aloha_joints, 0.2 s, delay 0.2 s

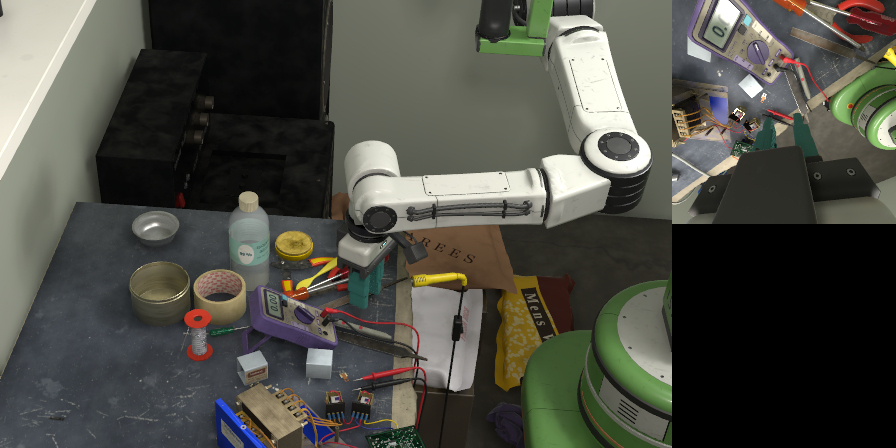R joints -105 81 94 96 -81 -88 36, 600 379 903, 0 -1 -100, -47 -88 1, 27. Torso joints 409. Camera 600 1589 1996, 3 -78 -62, -100 -7 4
[-1.831, 1.409, 1.634, 1.680, -1.417, -1.533, 0.634, 0.29, 0.409]

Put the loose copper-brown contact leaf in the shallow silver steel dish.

[-1.763, 1.341, 1.696, 1.461, -1.357, -1.428, 0.845, 0.29, 0.408]
